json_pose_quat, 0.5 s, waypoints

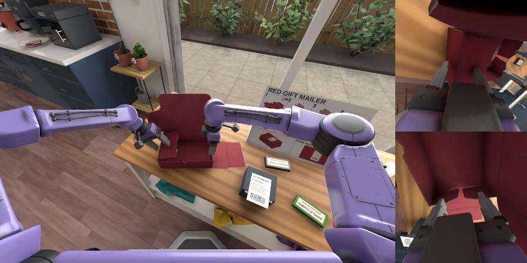R 515 -62 88, 1 0 -100, 100 3 1, 80. L 513 168 85, 0 -47 -88, 0 -88 47, 60. Base. Head 0 50. Camera 124 1 645, 64 0 -77, 0 -100 0
{"right": {"position": [0.515, -0.062, 0.088], "rotation": [0.002, 0.697, 0.717, 0.002], "gripper": 0.080}, "left": {"position": [0.513, 0.168, 0.085], "rotation": [0.241, 0.970, 0.003, 0.001], "gripper": 0.060}, "base": [0.000, 0.000, 0.000], "head": [0.001, 0.874]}

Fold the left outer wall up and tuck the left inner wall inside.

{"right": {"position": [0.515, -0.063, 0.080], "rotation": [0.001, 0.697, 0.718, -0.002]}, "left": {"position": [0.499, 0.155, 0.065], "rotation": [0.128, 0.990, -0.003, -0.059]}, "base": [0.000, 0.000, 0.001], "head": [0.003, 0.873]}
